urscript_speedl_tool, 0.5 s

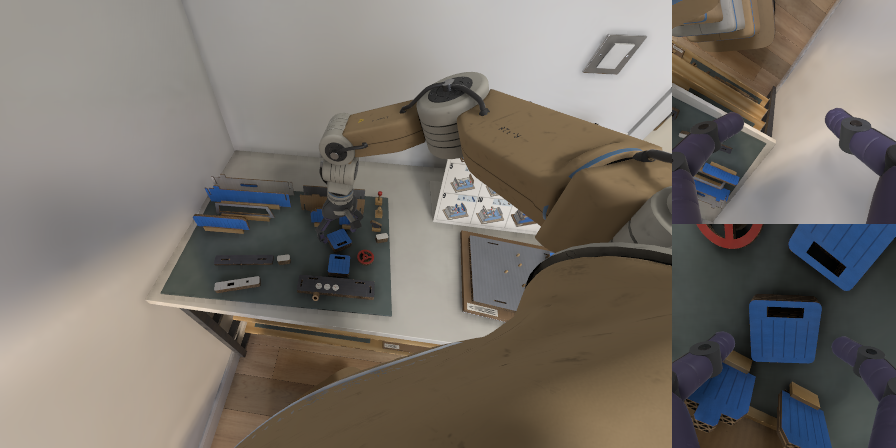R 10 600 440, 0 100 0, -90 0 -44, 72, tips 0 -45 146, 0 44 147. L -339 147 -92, -1 100 0, -87 -1 -49, 60, tips 0 39 146, 0 -38 146. Base. Head -31 52. Camera 650, 0 78 62, 100 0 0

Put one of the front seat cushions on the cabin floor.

speedl(in_tool([-0.001, 0.002, 0.029, 0.00, 0.01, 0.00]), a=5) # right
rq_move(110) # right
set_thumb([0.000, 0.000, 0.000]) # right
set_index([0.000, 0.000, 0.000]) # right
speedl(in_tool([0.000, 0.000, 0.000, 0.00, 0.00, 0.00]), a=5) # left
rq_move(133) # left
set_thumb([0.000, 0.000, 0.000]) # left
set_index([0.000, 0.000, 0.000]) # left
set_base([0.000, 0.000, 0.000])
set_head([0.00, 0.00])
